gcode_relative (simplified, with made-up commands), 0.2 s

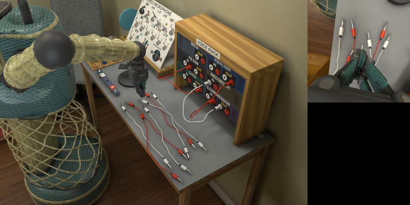R 573 -76 914, 3 2 -100, 79 61 4, 0. Camera 834 -1209 1827, -13 75 -65, 99 15 -3

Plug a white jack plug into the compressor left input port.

G91 G1 X2.4 Y24.4 Z-36.5 A0.0 B0.0 C0.3 S0.0
